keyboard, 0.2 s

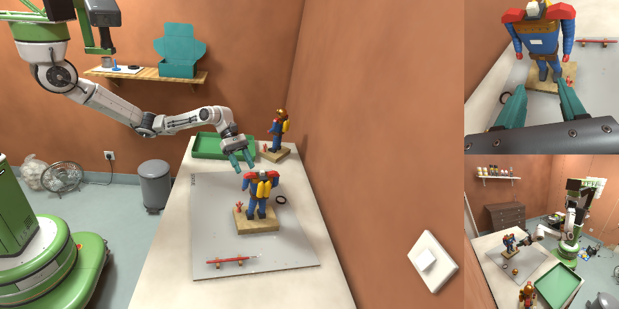R 79 519 741, 44 60 -66, -86 7 -51, 47. Base. Camera 699, 3 53 85, 100 -6 0

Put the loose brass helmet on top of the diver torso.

> d20 f16 w39 k1 q5 z22
